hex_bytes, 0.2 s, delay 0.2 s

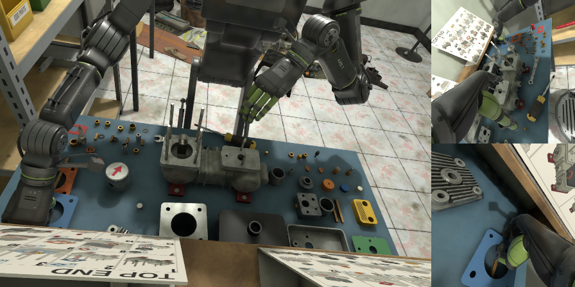R -272 652 261, -16 99 0, -2 0 -100, 6, tips 18 31 106, 18 59 108, 6 44 69, -9 40 61, -21 40 55. L 201 463 560, 0 100 0, 78 0 63, 96, tips 15 12 123, 21 -106 124, 4 -106 125, -13 -107 122, -28 -104 102. Base. Camera 662, 13 74 66, 98 -18 0

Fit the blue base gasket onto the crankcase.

800800800800800800F678008008008008008008008008008008008008008008007FC7FE802800800800000800800800800800800800800800800800800800800800800800800
